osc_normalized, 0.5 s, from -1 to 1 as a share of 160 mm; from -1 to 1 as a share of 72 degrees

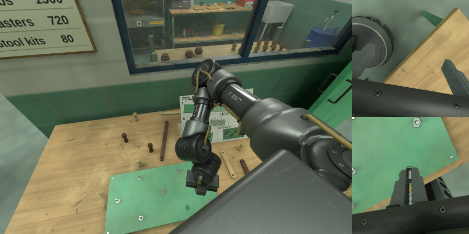R 247 -232 121, 0 0 -100, -66 -75 0, 6. L 331 449 163, 0 0 -100, 99 13 0, 110. Base. Camera 119 -43 767, 59 -36 -72, -52 -85 0

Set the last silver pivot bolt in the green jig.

[-0.073, 0.302, -0.278, -0.001, -0.003, 0.031, 1.00, 0.000, 0.002, -0.001, 0.000, 0.000, 0.000, -1.00, 0.000, 0.000, 0.000]
